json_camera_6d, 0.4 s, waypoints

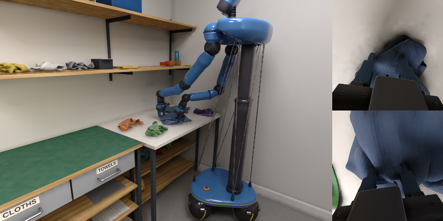R 87 78 1840, -39 84 37, 72 3 69, 49. L -42 47 1962, 6 90 42, 72 -33 61, 50. Base. Camera 1383, 1 -97 -25
{"right": {"position": [0.087, 0.078, 1.840], "rotation": [-0.573, -0.540, 0.617, 0.719, 0.032, 0.695], "gripper": 0.049}, "left": {"position": [-0.042, 0.047, 1.962], "rotation": [-0.688, -0.269, 0.674, 0.723, -0.333, 0.605], "gripper": 0.050}, "base": [0.000, 0.000, 0.000]}

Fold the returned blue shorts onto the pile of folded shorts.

{"right": {"position": [0.086, 0.079, 1.841], "rotation": [-0.573, -0.539, 0.618, 0.719, 0.033, 0.695], "gripper": 0.050}, "left": {"position": [-0.042, 0.050, 1.964], "rotation": [-0.688, -0.269, 0.674, 0.723, -0.333, 0.605], "gripper": 0.050}, "base": [0.000, 0.000, 0.000]}
